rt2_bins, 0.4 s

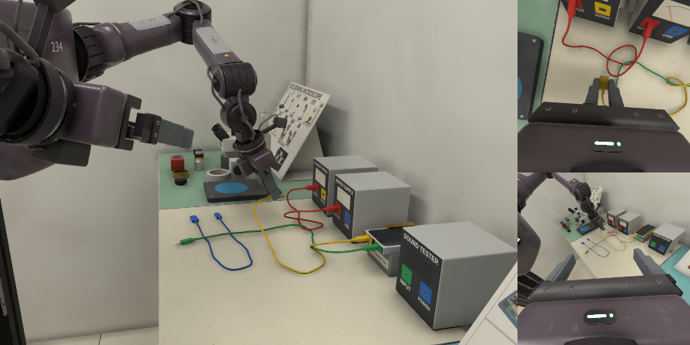R 396 -258 338, 20 92 -34, 97 -24 -7, 110. L 493 277 79, 36 20 -91, 49 -87 0, 16. Base. Camera 590 -699 433, -13 95 -30, 99 13 0

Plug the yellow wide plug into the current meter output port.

0 128 129 128 128 128 128 0 153 164 117 129 130 99 255 128 128 128
